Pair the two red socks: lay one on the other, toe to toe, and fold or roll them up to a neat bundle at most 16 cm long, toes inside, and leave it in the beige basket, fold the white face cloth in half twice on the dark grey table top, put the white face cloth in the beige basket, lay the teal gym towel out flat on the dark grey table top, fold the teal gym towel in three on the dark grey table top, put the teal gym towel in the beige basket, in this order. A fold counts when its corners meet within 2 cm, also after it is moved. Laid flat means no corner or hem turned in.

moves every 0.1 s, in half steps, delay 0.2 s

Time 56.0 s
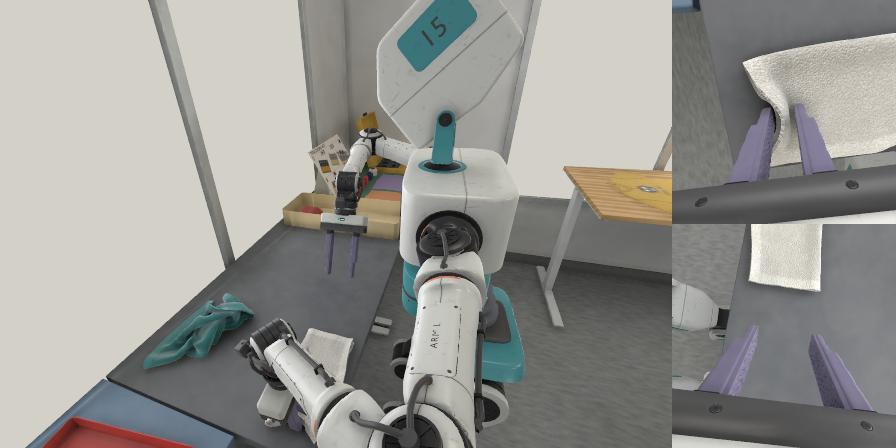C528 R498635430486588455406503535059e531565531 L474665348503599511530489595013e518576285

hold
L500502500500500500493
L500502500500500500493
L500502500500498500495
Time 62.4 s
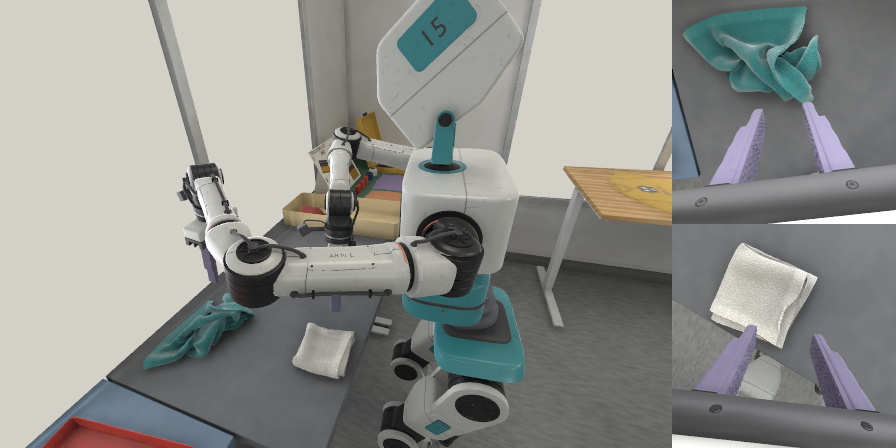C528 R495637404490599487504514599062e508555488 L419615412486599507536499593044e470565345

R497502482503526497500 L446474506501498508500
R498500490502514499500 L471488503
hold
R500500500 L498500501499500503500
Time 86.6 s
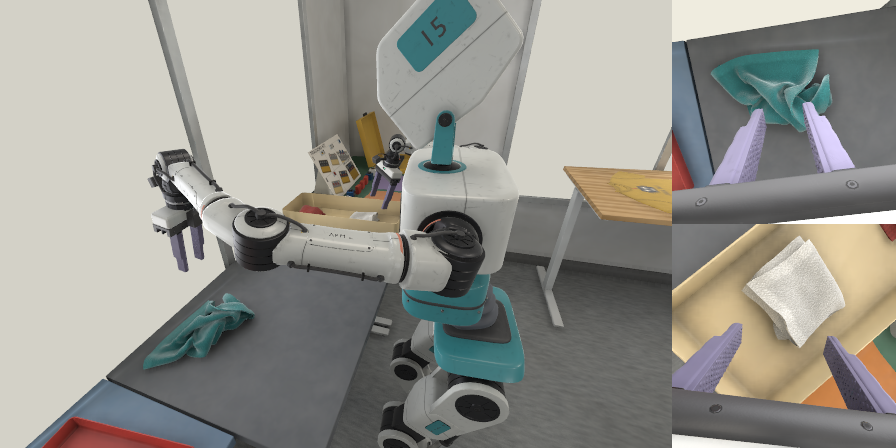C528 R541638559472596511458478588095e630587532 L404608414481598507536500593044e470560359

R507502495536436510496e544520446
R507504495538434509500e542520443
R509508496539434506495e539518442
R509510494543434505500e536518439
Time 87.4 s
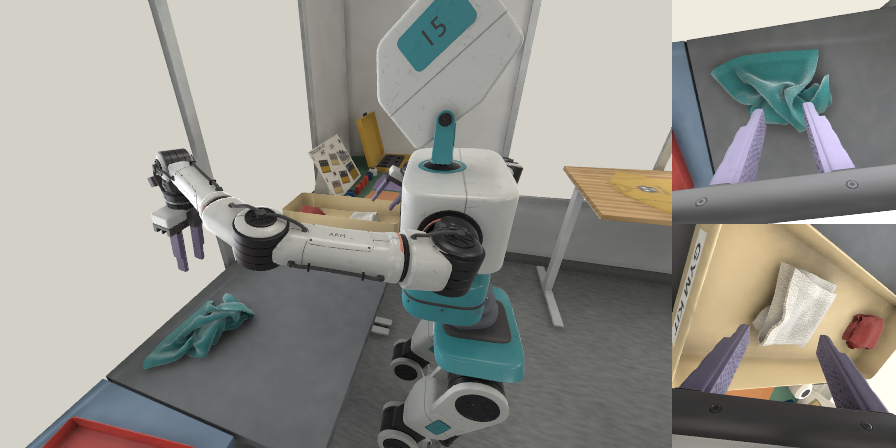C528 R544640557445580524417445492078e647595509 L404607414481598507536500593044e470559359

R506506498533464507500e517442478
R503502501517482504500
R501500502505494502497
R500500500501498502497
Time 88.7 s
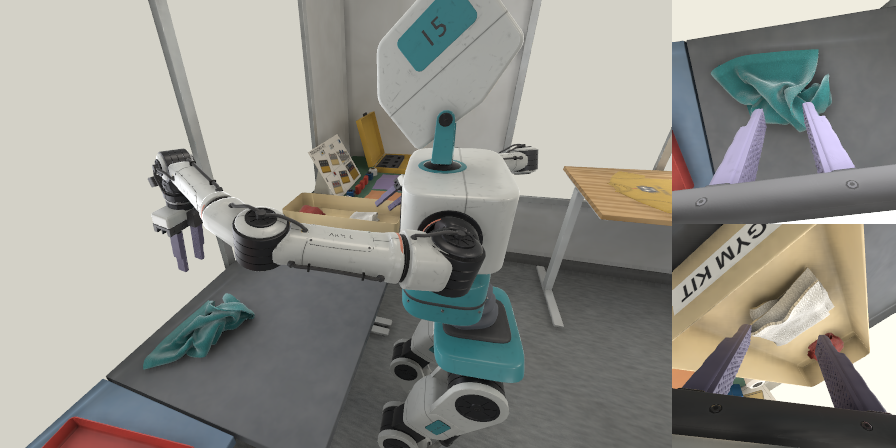C528 R545642557436573526426451455075e652580504 L404607414481598507536500593044e470559359

R440488532461548455500
R439494530464548452497
R438500528470548451500
R444502526475546452500
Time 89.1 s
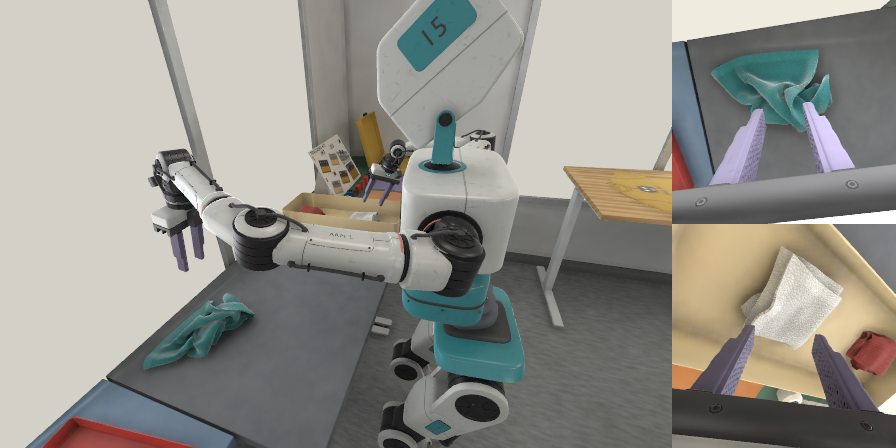C528 R533640564469594517405470493067e627574535 L404607414481598507536500593044e470559359

R452502521478540459500
R463504516484530470500
R481502512492516484500
R496500506498506494497
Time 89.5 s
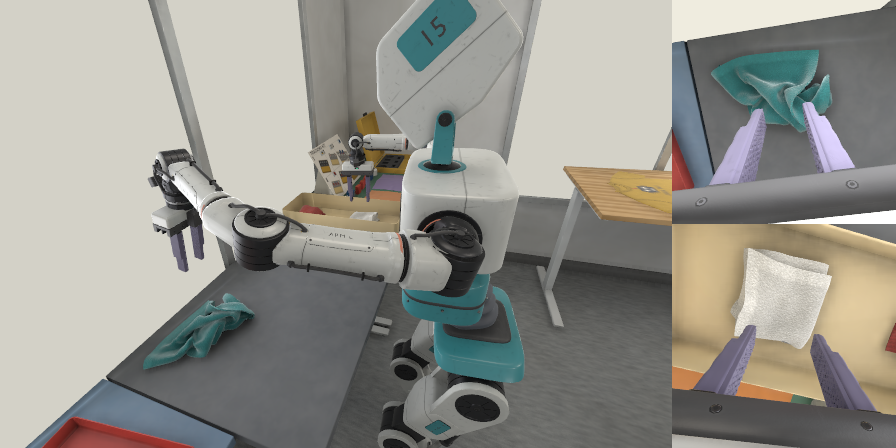C528 R521640570507600499405507529064e589575550 L404608414481598507536500593044e470559359

R501500502500500500497
R500502500501500502497
hold
hold
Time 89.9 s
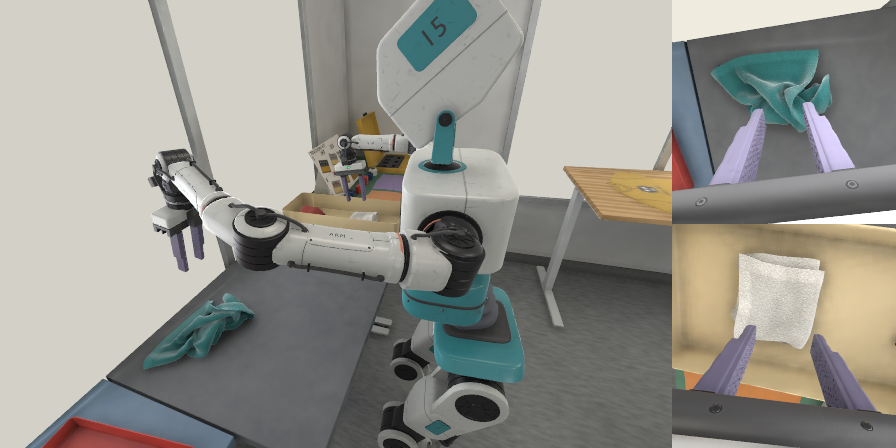C528 R518640571514599494408515536064e580575550 L404607414481598507536500593044e470559359

hold
hold
R494522496499500498500e490498502
R488546492499500496500e477504501
R482562488500500494500e471510498
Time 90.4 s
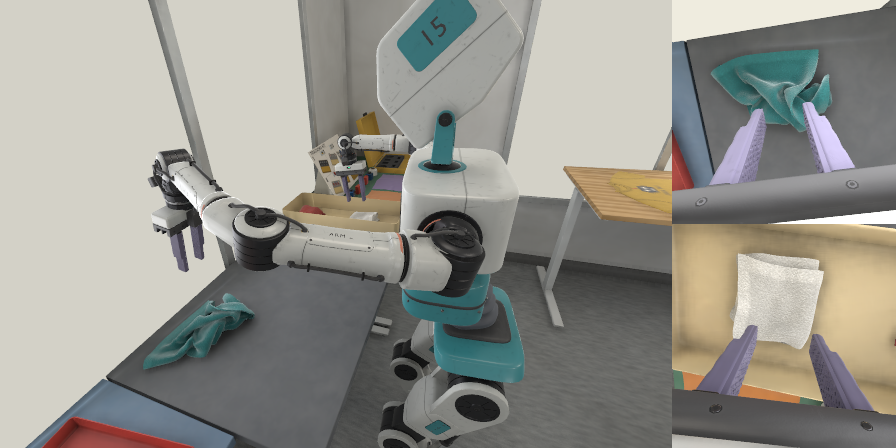C528 R518640571513599494408515536061e580575550 L404607414481598507536500593044e470559359

R482568488500500494500
R485564489
R491556493499500498500
R495544498
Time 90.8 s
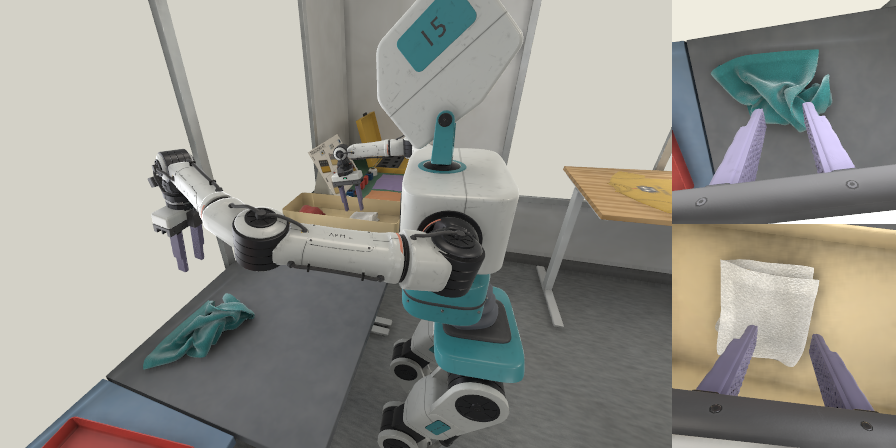C528 R515653568518598494409519536061e574577550 L404608414481598507536500593044e470559359

R498532501500498500484
R506518498499500496500
R511506496497500493469
R513500495496500491500
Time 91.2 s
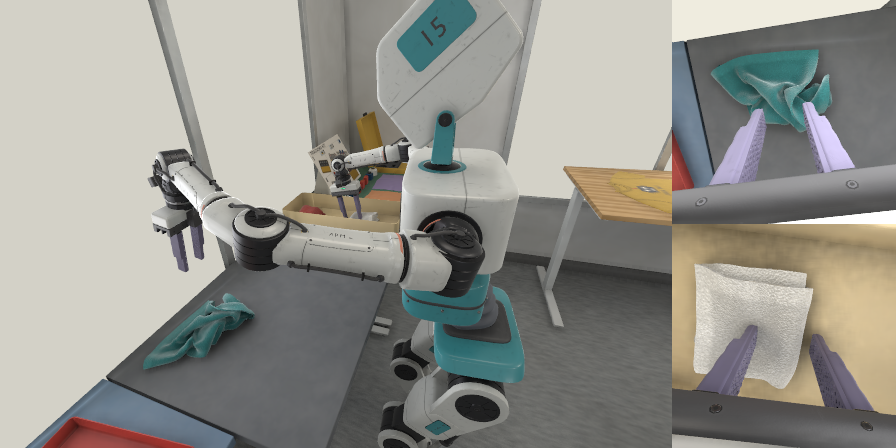C528 R514663568519598493409520535061e571580549 L404607414481598507536500593044e470559359

R511500496496500491490
R513502495496500491490
R515502494496500491490
R516500496496500491490
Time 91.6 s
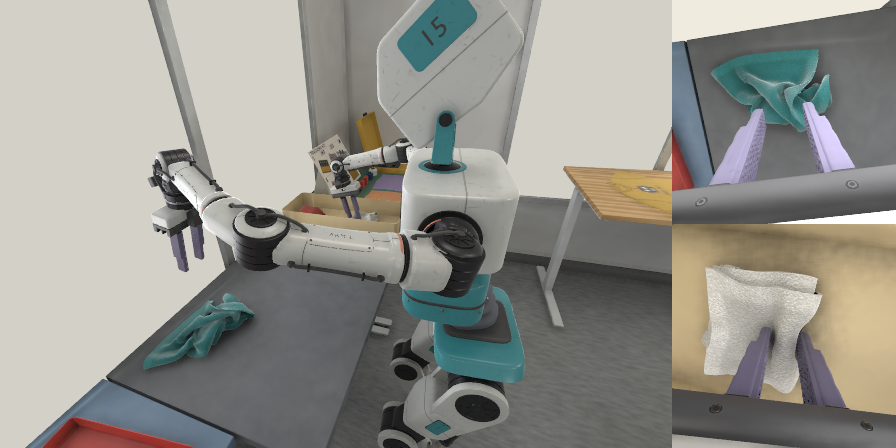C528 R516663567525596491410527535030e568581549 L404607414481598507536500593044e470559359

R516500496496500491500
R509500496498500494490
R506498498499500498490
R508480499502500506492
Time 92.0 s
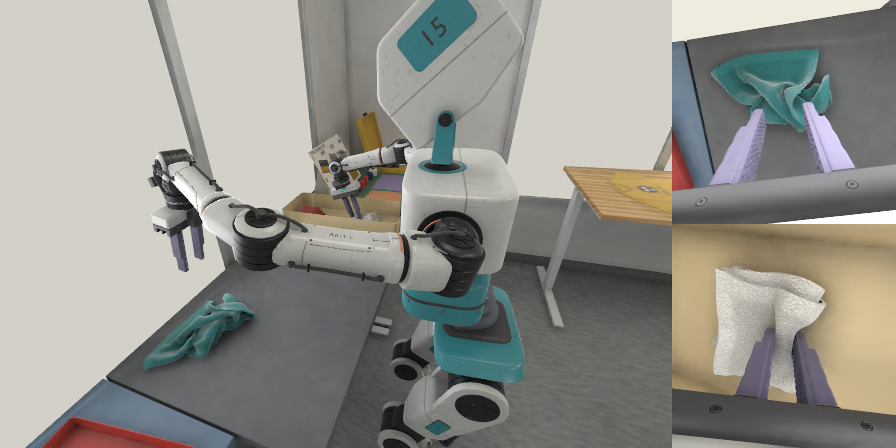C528 R519663565532594488412534534015e566582549 L404608414481598507536500593044e470559359

R516462496504500511492
R522450491506500515493
R525446488507500517493
R530444488505500519493
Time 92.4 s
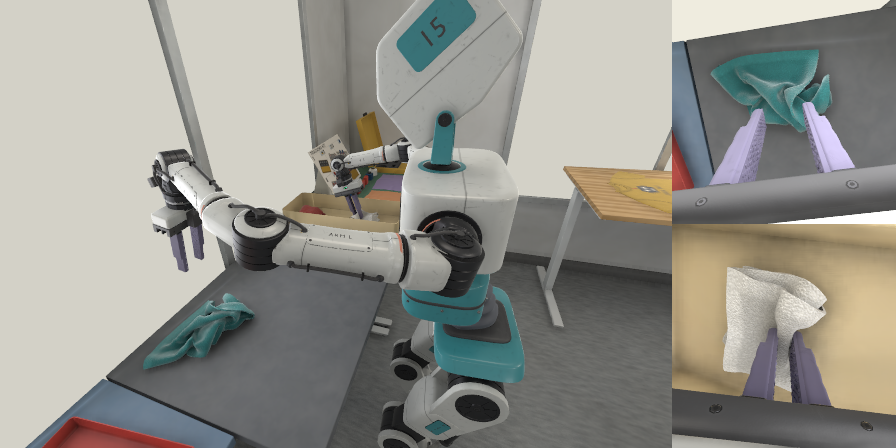C528 R521659565528595489411530535013e572580550 L404608414481598507536500593044e470559359

R534446487505500517500
R539450485506500515500
R541454484506500515500
R541458484504500516500
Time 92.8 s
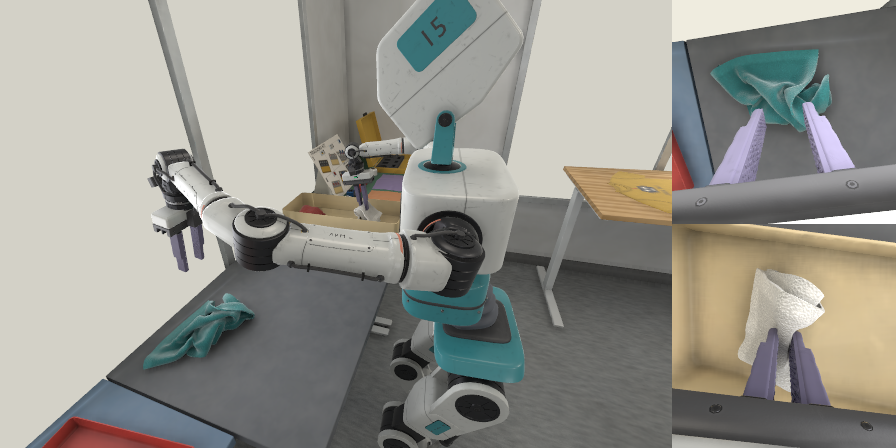C528 R528647562515599494408516536013e591575550 L404607414481598507536500593044e470559359

R543464483503500514500
R539468485504500509500
R534474487503500507500
R519486493
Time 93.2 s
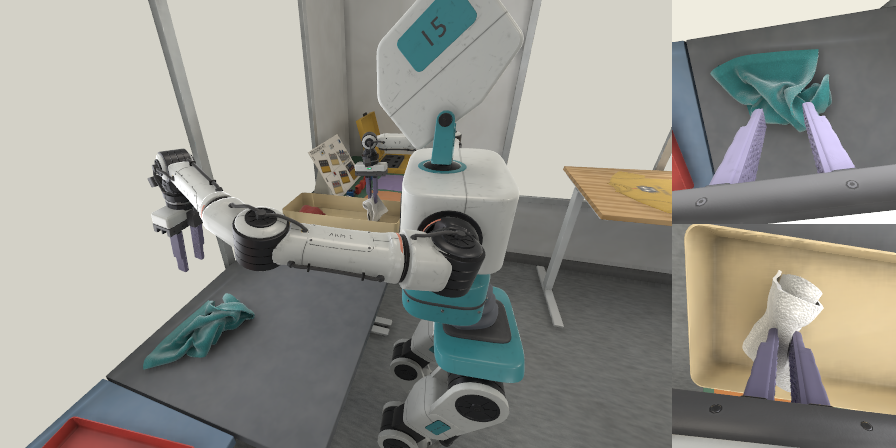C528 R537637559503600499407504536012e608574545 L404607414481598507536500593044e470559359

hold
hold
hold
hold
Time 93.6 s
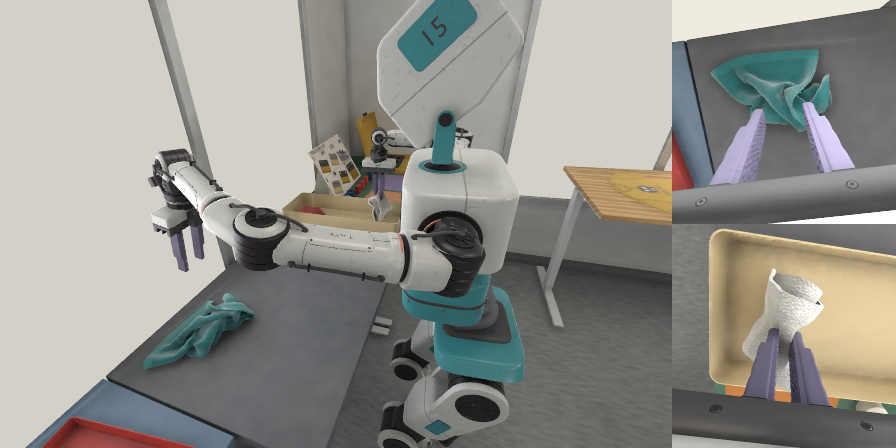C528 R541634557500600500407500536012e615574543 L404607414481598507536500593044e470559359

R500500500501500502500
hold
hold
hold
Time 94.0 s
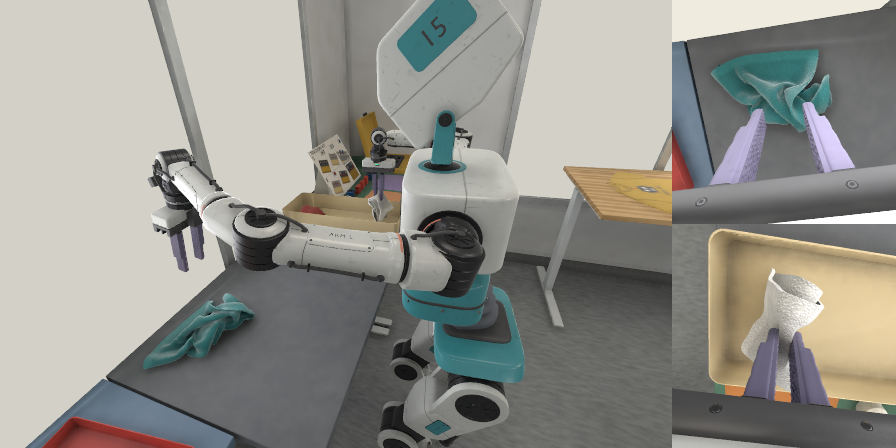C528 R541634557500600500407500536012e615574543 L404607414481598507536500593044e470559359

hold
hold
hold
hold
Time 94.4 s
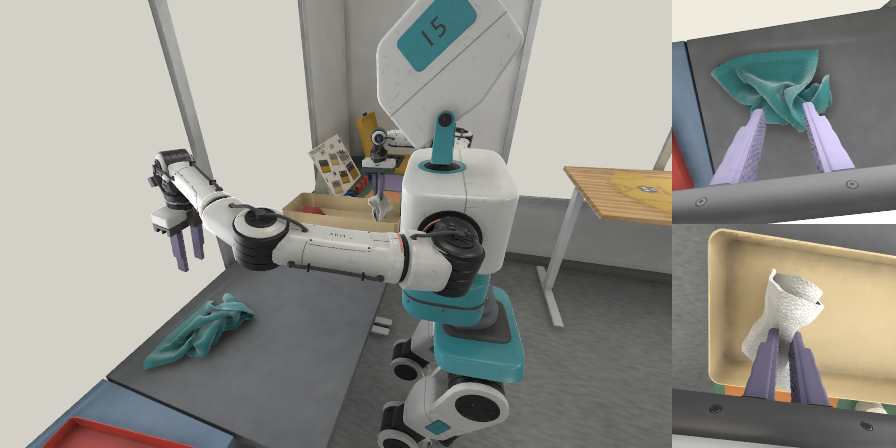C528 R541634557500600500407500536012e615574543 L404607414481598507536500593044e470559359

R498502501
R489516504502500506500
R478534509504500509500
R468538512504500511500
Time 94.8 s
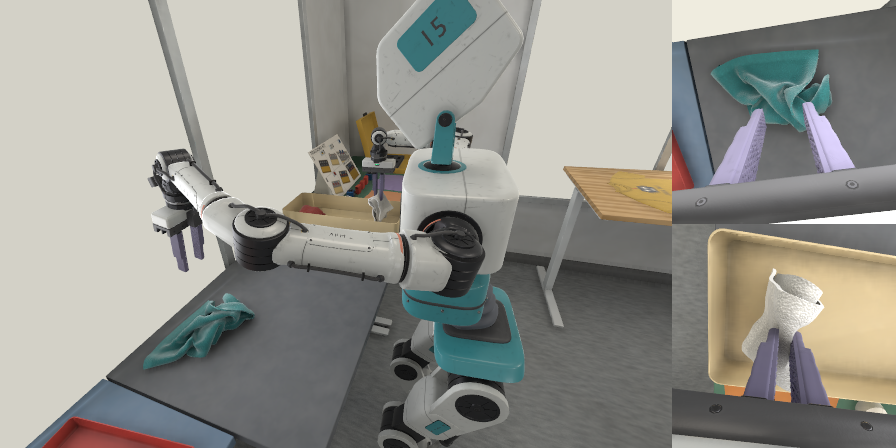C528 R541635557499600500407499536012e615574543 L404607414481598507536500593044e470559359

R461536515504500511500
R459534516
R459534516
R461536515499500498500
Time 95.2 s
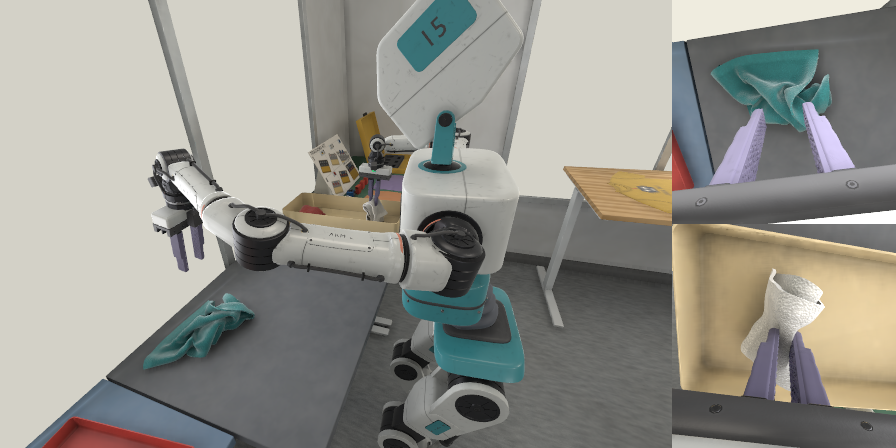C528 R535642559493600503407493536012e613573543 L404607414481598507536500593044e470559359

R463538515497500493500
R465538514496498489500
R466538513496498484500
R472534511495500481500
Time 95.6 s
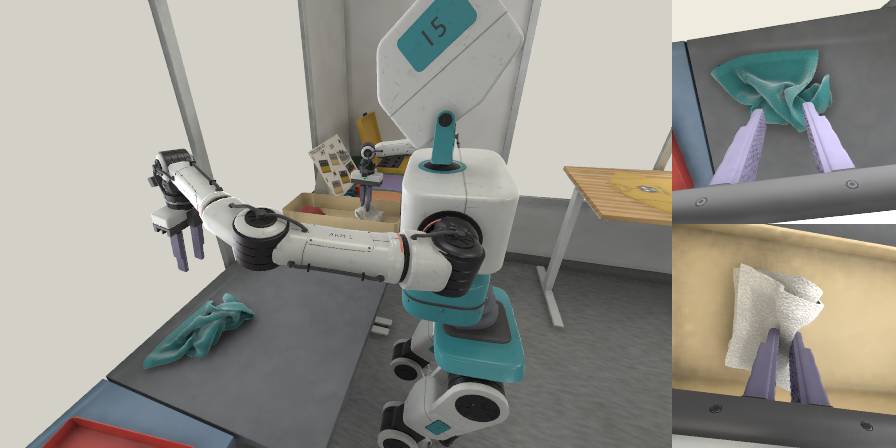C528 R526650563496600501407495536012e603575547 L404607414481598507536500593044e470559359

R478528509494500479500e416508509
R481524507491500478500e416506505
R481522507491500478500e414508499
R481522507493500477500
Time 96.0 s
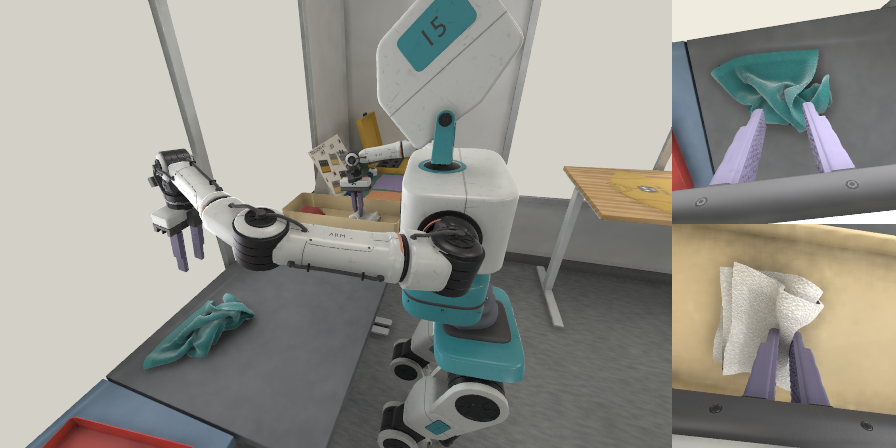C528 R520657565510599496407510536012e585577550 L404607414481598507536500593044e470559359

R483520507495500481540
R481512507497500493540
R480502508501500504540
R476500509504500509540
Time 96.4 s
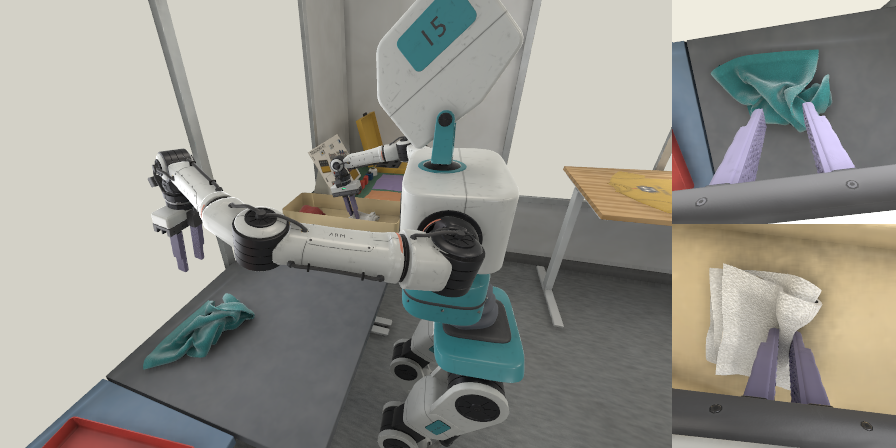C528 R516662567525596490410527535012e568579549 L404607414481598507536500593044e470559359

R476500509504498511540
R485500506505500507524
R496494501
R494472502501500504500
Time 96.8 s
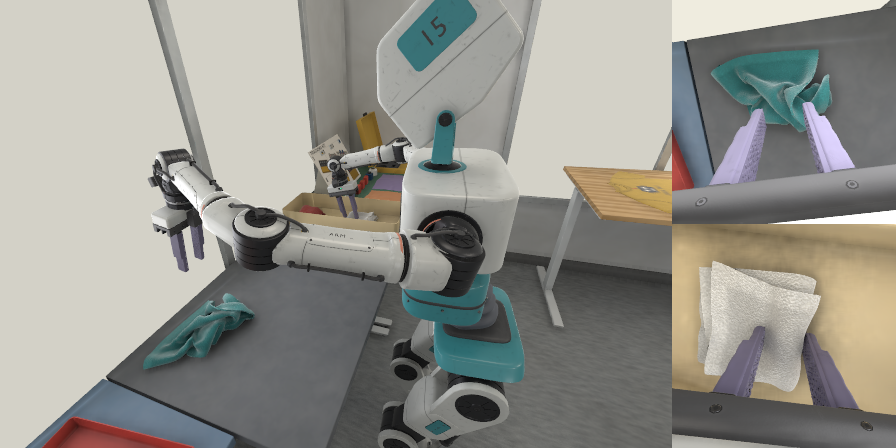C528 R511662569521597491409523535053e566580549 L404608414481598507536500593044e470559359

R493446503502500506500
R503420497505500513500
R520410486507500519500
R549426472508500525500
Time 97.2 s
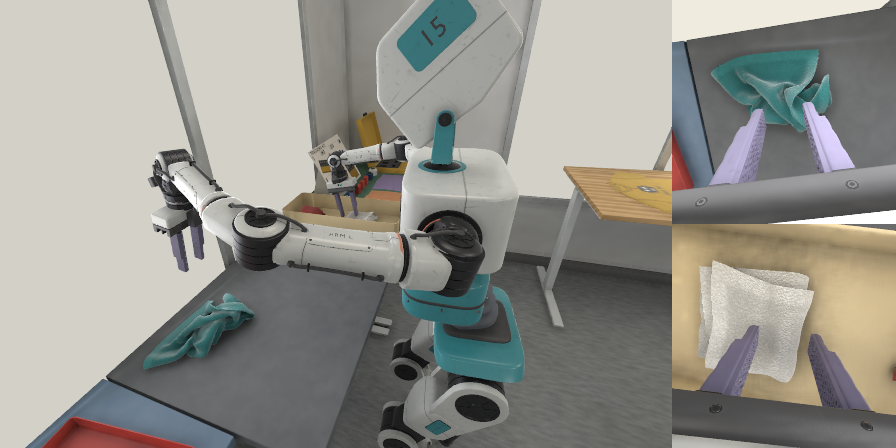C528 R510656569518598493409519536057e568578549 L404608414481598507536500593044e470559359

R572450459508500527500
R584466452510500526500
R584472452508500525500
R570478460506500521500e618508452
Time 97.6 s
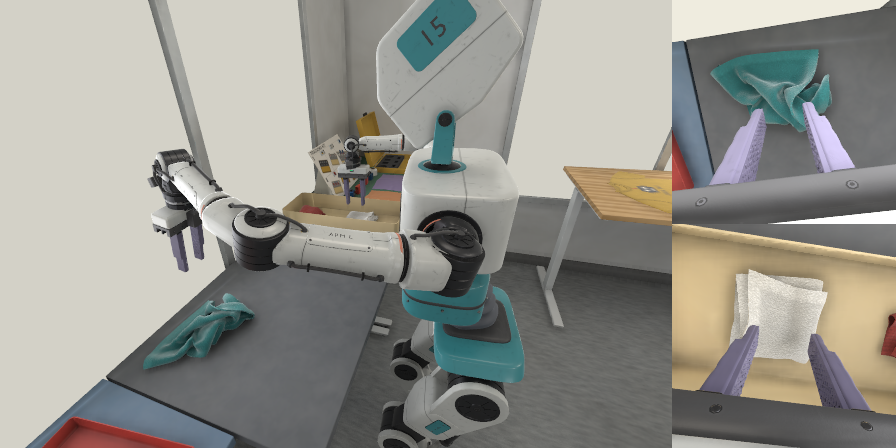C528 R519641564500600500407500536057e593574549 L404608414482598507536500593044e470559359

R552486469504500516500e584514456
R528494483
hold
hold
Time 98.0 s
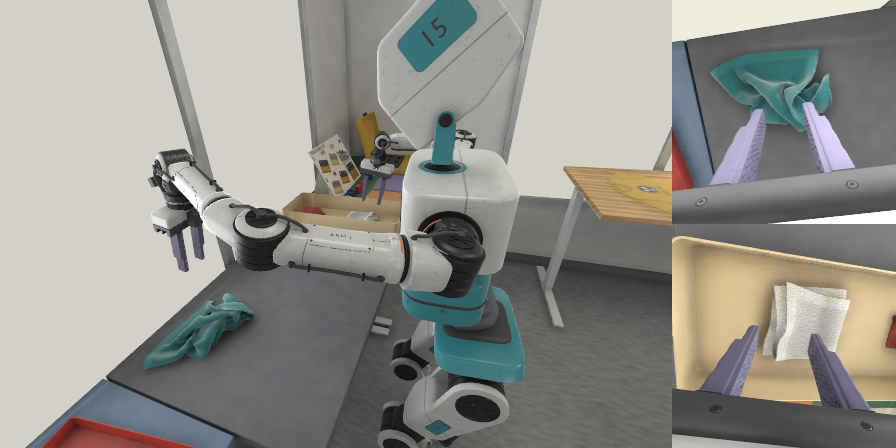C528 R535635554483598507408481536057e621576539 L404607414481598507536500593044e470559359

hold
R506506500510492505503
R511512500522482513508
R515514500529474519500
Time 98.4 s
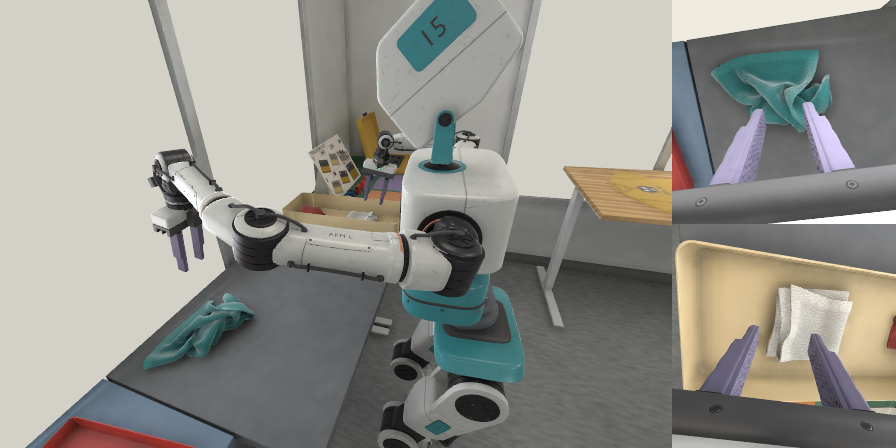C528 R535635554483598507408481535057e622576538 L404608414481598507536500593044e470559359

R515516500533468524512
R515518500534462527500
R516518498535460529504e587518397
R516518498531460531500e574516394
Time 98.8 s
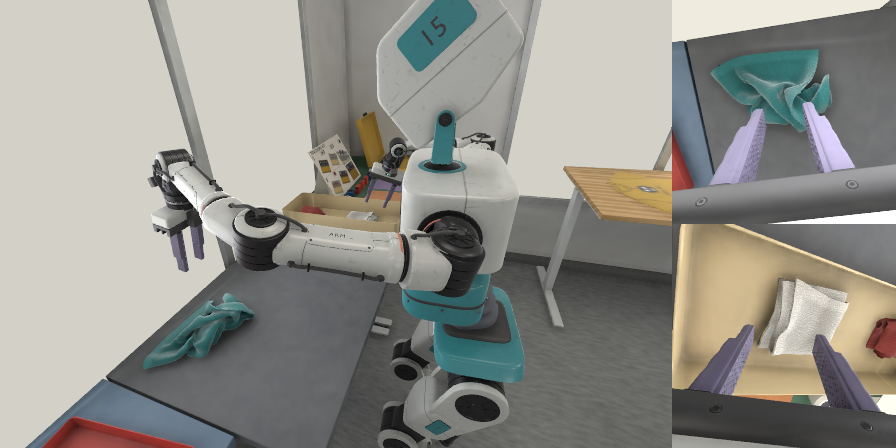C528 R538638554468592522407465513069e634577529 L404608414481598507536500593044e470559359

R514516497527460530500e557496405
R513514499522466524500e531462443
R509508501515476518500e512446476
R503504503508488510500e504464494
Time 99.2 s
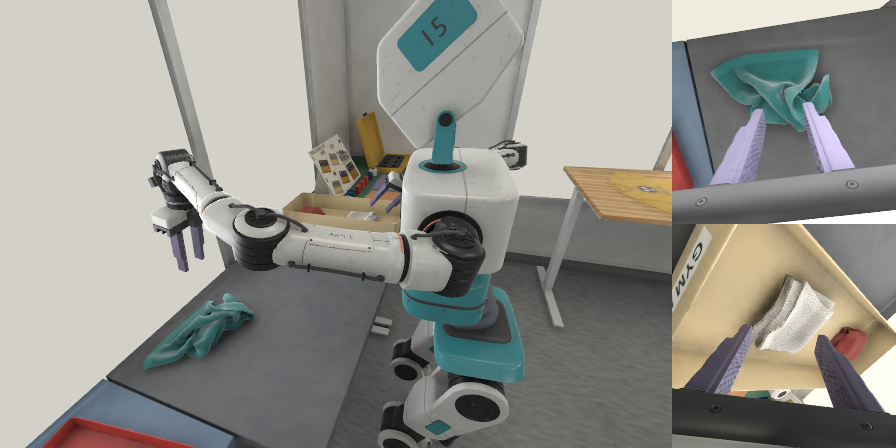C528 R542642554441576528419446476073e650579508 L404607414481598507536500593044e470559359

R501500502504496505503
hold
hold
hold
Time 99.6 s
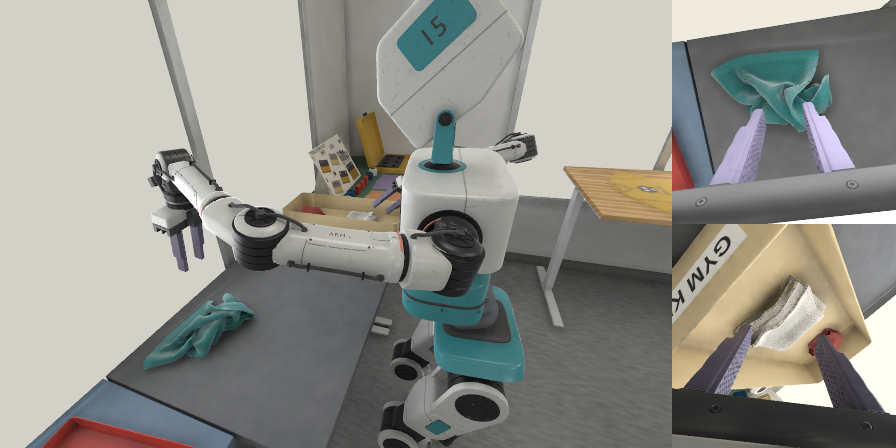C528 R543644554431568526428442462073e652571504 L404607414481598507536500593044e470559359

hold
hold
R490502502490510487500
R481506507478522472468
R474506515469532460500
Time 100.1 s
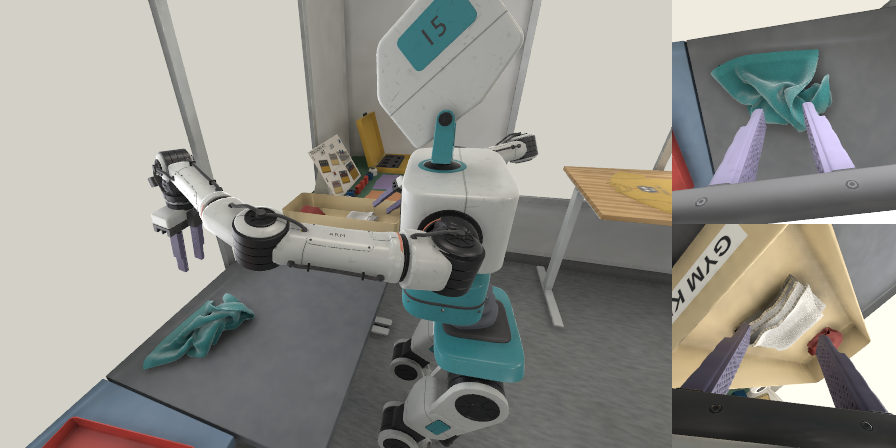C528 R543644554433569526427442464076e651572507 L404607414481598507536500593044e470559359

R471506518465536454500e402502628
R470508516462534453500e379504625
R468508512462532453500e368506607
R469514510468530452500
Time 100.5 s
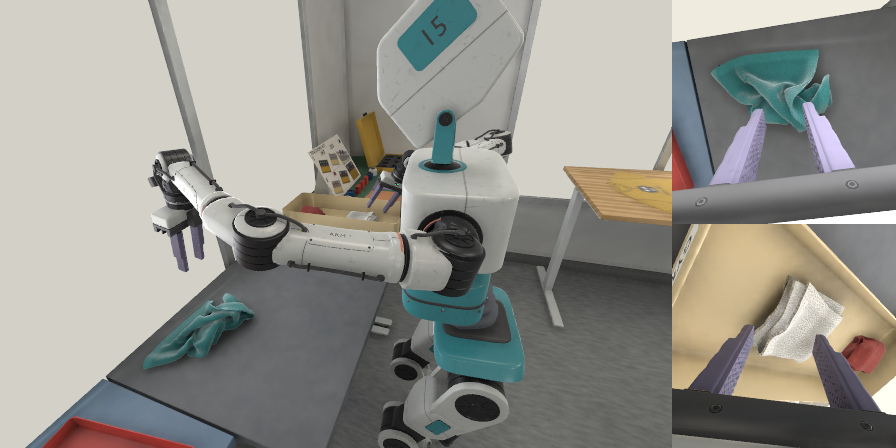C528 R538645556458588521409459490058e638572525 L404607414481598507536500593044e470559359

R471520509477530453500
R474524510483530455500
R476528509483528457500
R481534507488522468500
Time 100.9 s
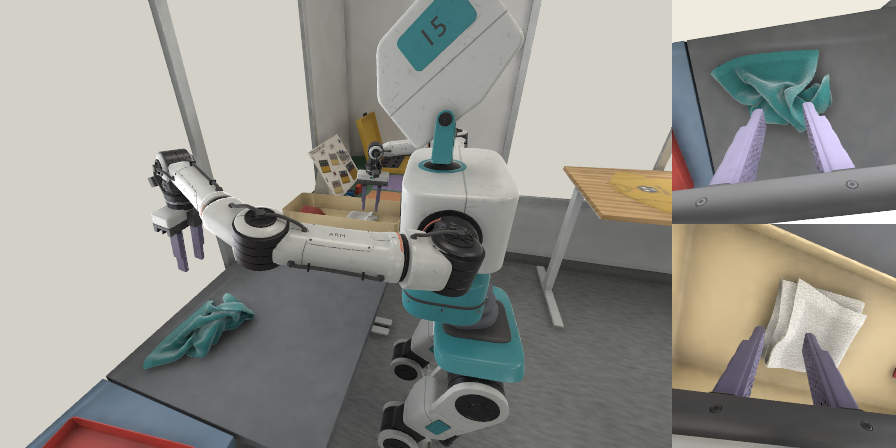C528 R531648559495600504402495520044e608574545 L404608414481598507536500593044e470559359

R489542504493514481500
R497542503
R498534501
R500518500
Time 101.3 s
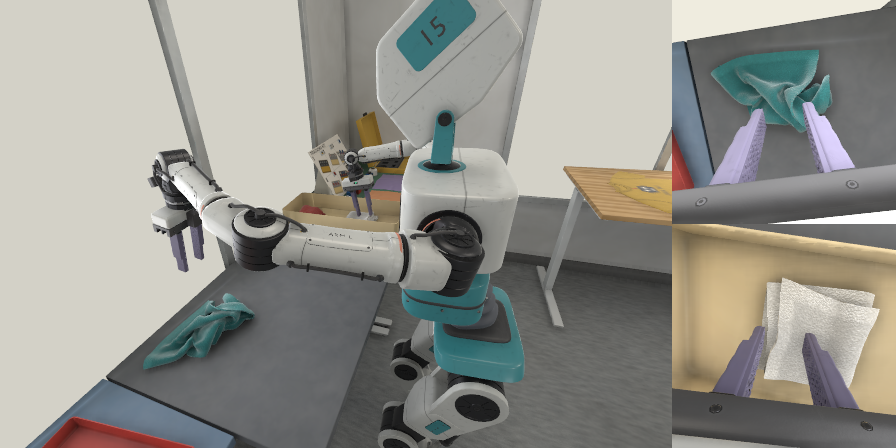C528 R527655561520598492409521535044e586577550 L404608414481598507536500593044e470559359

R500506500500500500500
hold
hold
hold
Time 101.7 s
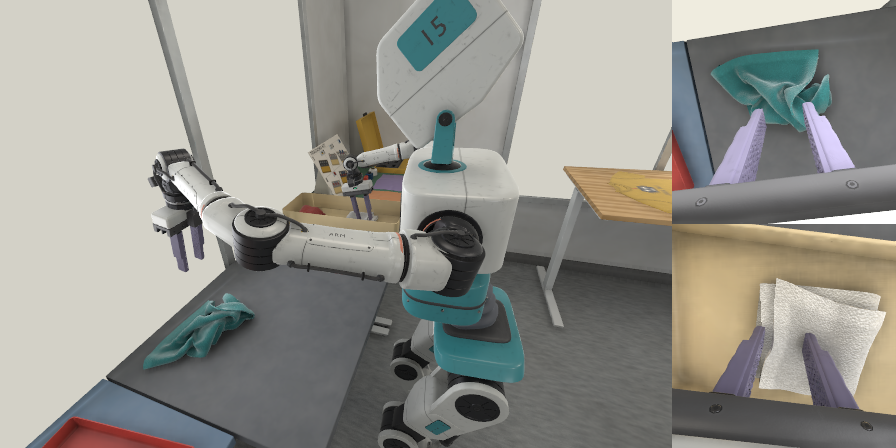C528 R527660561520598492409522535044e585578550 L404607414481598507536500593044e470559359

hold
R495502504500500500492
R491504504500500500490
R489504504500500500490
R489504504
R487504505
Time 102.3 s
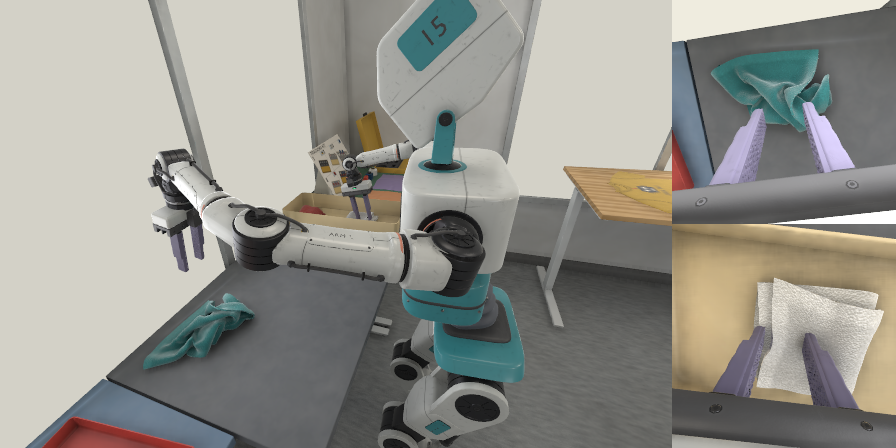C528 R526660561520598492409522535044e584578550 L404607414481598507536500593044e470559359

R489506504502500499490
R487506505502500499490
R489506504500500500490
R491502504501500502490
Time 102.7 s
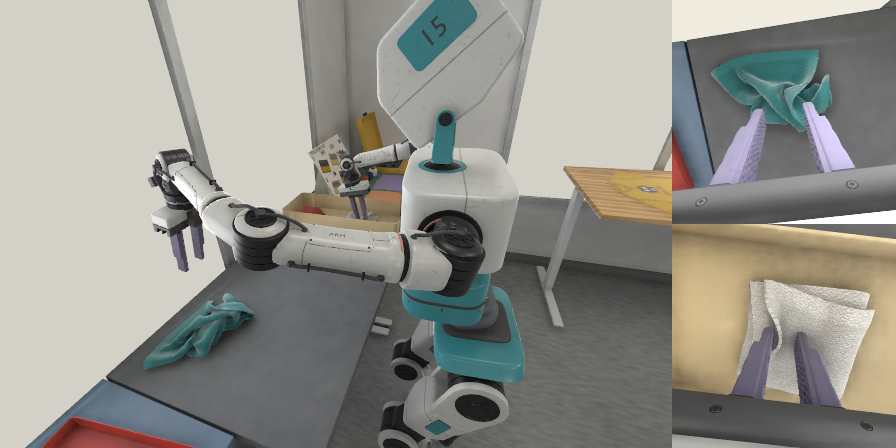C528 R523661562520598492409522535024e581579550 L404607414481598507536500593044e470559359

R496502501500500500493
R498502501500500500493
hold
hold
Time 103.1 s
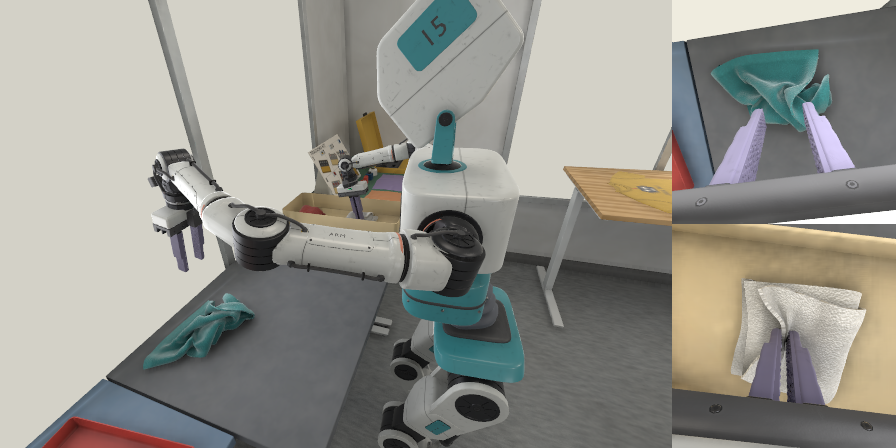C528 R522661563520598492409522536007e579579550 L404607414481598507536500593044e470559359

R503494501
R504488500
R511488500
R513492501
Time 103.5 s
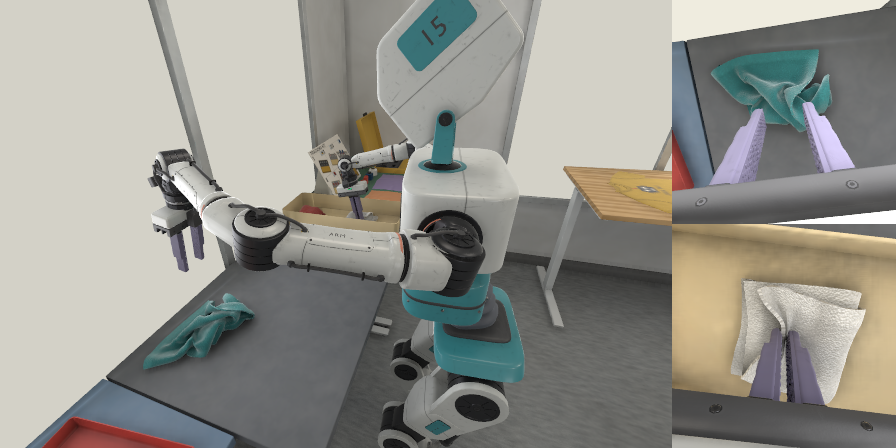C528 R522660563520598492409522536006e580579550 L404608414481598507536500593044e470559359

R515494500
R516498498
R513504499
R508510499
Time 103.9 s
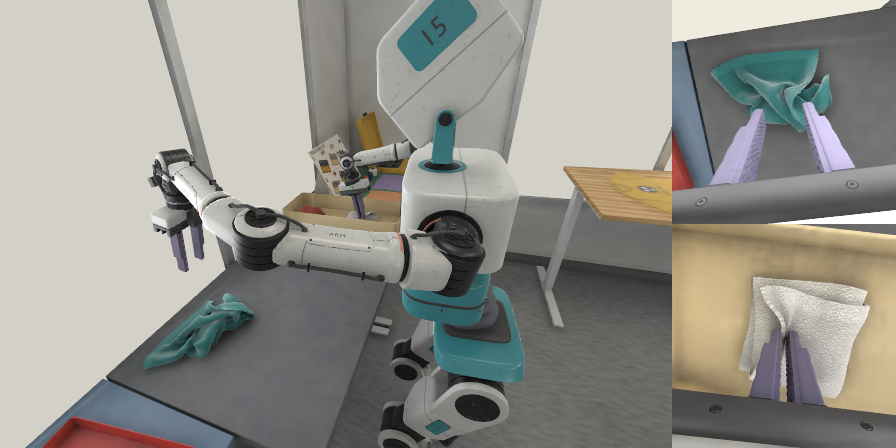C528 R525659563520598492409522536006e583578550 L404608414481598507536500593044e470559359

R504508500
hold
hold
hold
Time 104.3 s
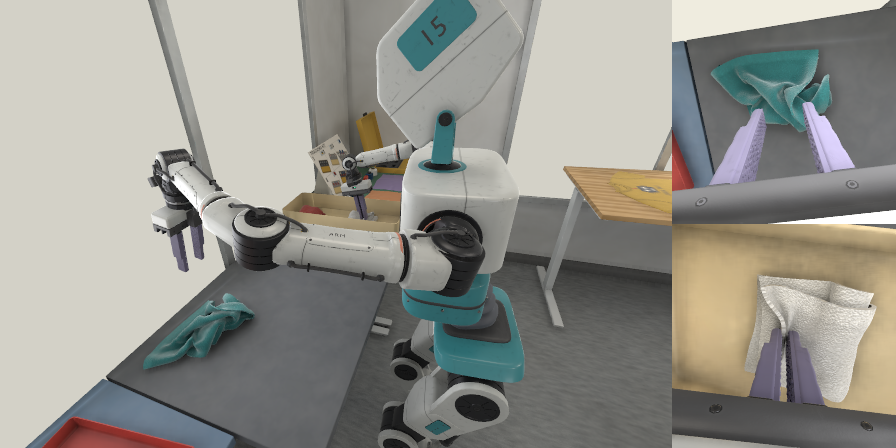C528 R526660563520598492409522536006e584578550 L404607414481598507536500593044e470559359

R500504500
R502508499500500500507
R506506498
R513500495500500500528
R519496493
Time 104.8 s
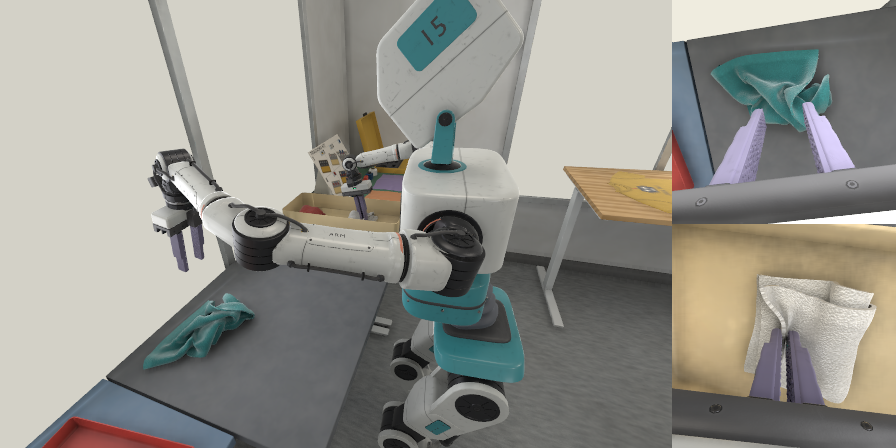C528 R526661563520598492409522536006e584578550 L404607414481598507536500593044e470559359

R519496493500500500523
R522496491
R520492492
R515478494
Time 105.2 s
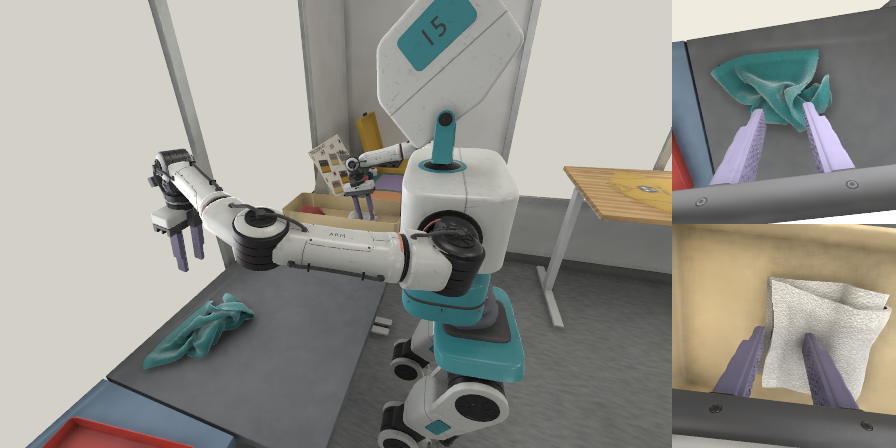C528 R530660561520598493409522536056e589578550 L404607414481598507536500593044e470559359

R505460496501500502500
R499446496504500511500
R497440493508500520500
R497442488510500531500
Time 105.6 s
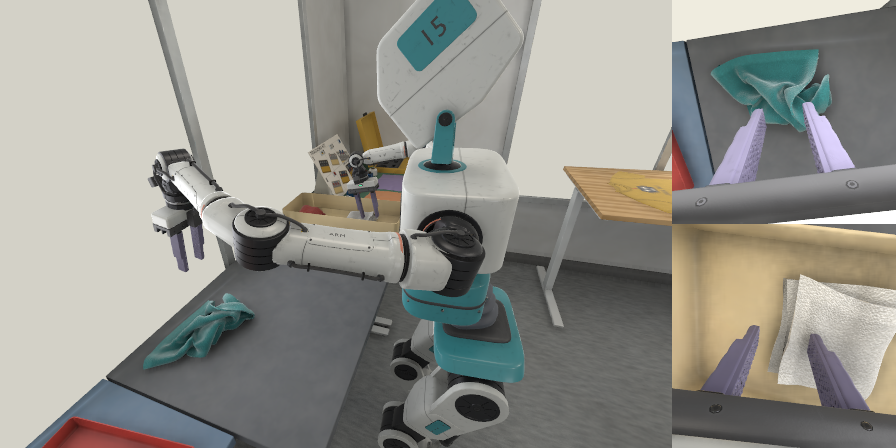C528 R533654560518598493409520536056e595576549 L404608414481598507536500593044e470559359

R498448484513500538500
R498456484515500537500e589496470
R497464486512500530500e572502470
R497480493505500517500e542504481
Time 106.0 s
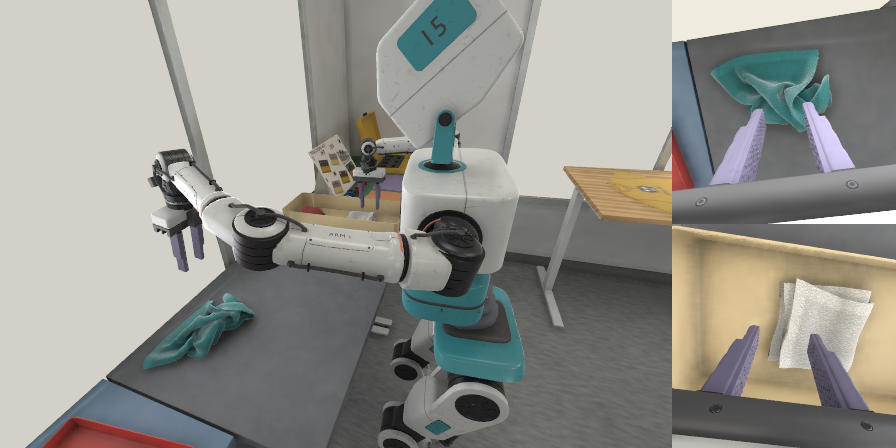C528 R532643558498600501407498537056e608573545 L404608414481598507536500593044e470559359

hold
hold
hold
R496524491506500498497
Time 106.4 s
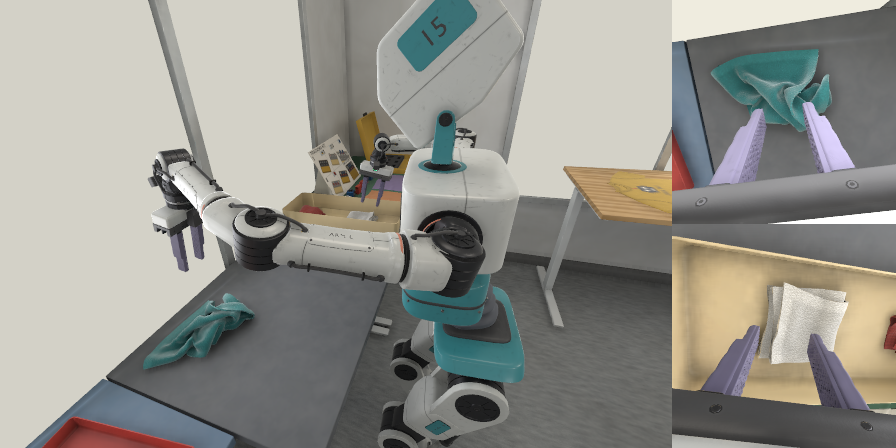C528 R532638556483598507408482536056e618574541 L404607414481598507536500593044e470559359

R491548482513502495495
R489560478517502493500
R489562478517502493500
R490558480515500494500
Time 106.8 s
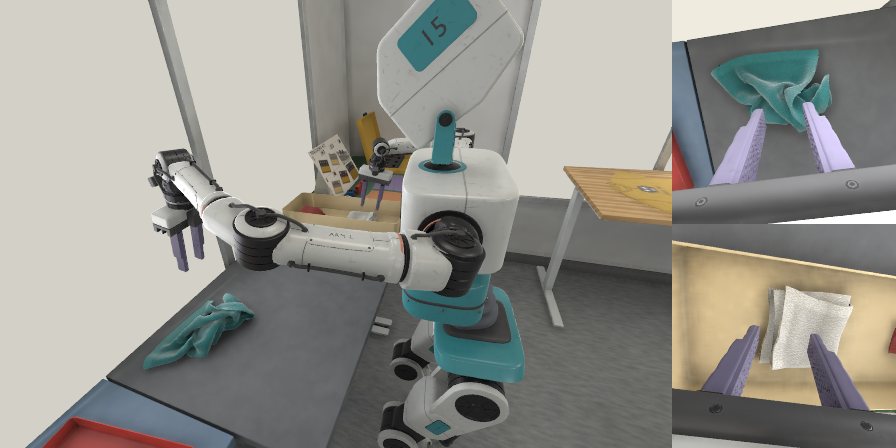C528 R531643554485598511408482536056e616573542 L404607414481598507536500593044e470559359

R492552486511500496500
R495542493
R497534499502500499500
R498528501
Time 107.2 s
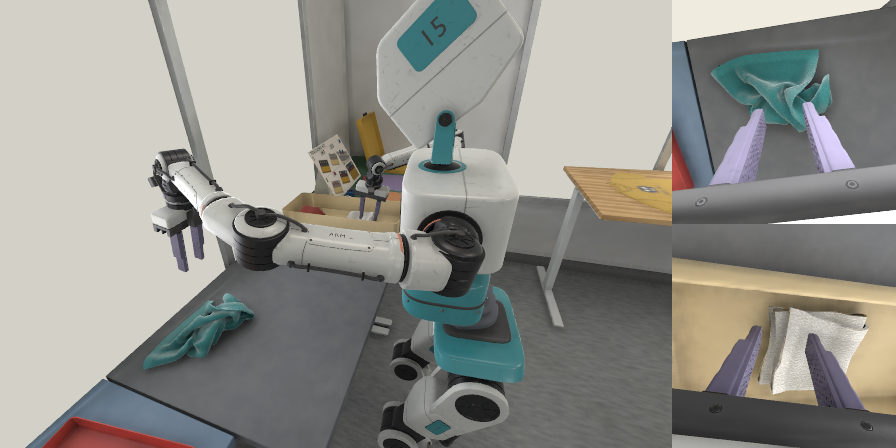C528 R529656550490597522408482534051e609574545 L404608414481598507536500593044e470559359

R500524500
R500514500
hold
hold
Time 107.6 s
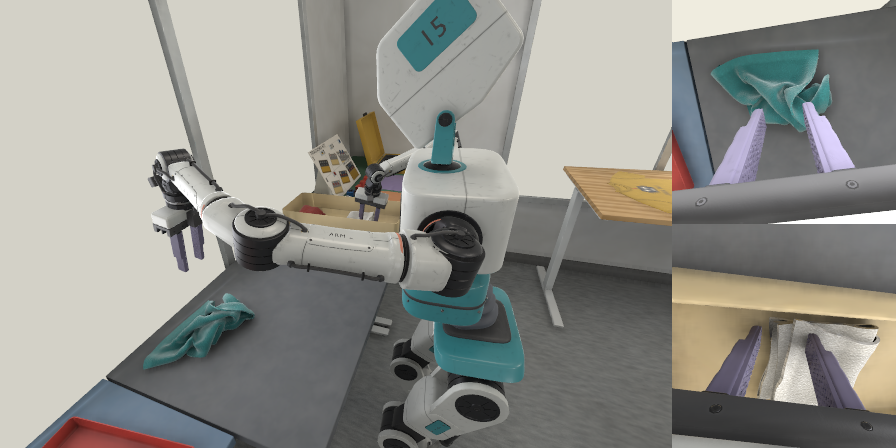C528 R528662550490597523408482534051e606574546 L404607414481598507536500593044e470559359

R494500502500500500488
R489498504500500500477
R487498505
R487498505500500500463
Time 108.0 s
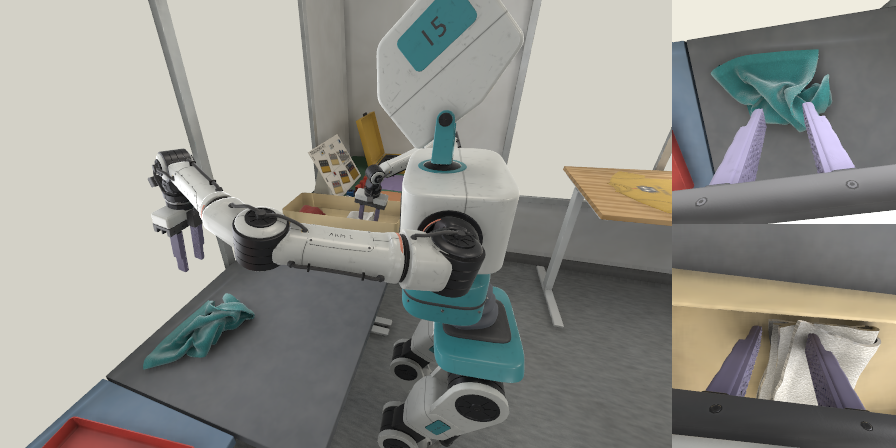C528 R528663550490597523408482534051e606574546 L404607414481598507536500593044e470559359

R487498505
R486496503500500500490
R485496506500500500490
R485496506500500500490
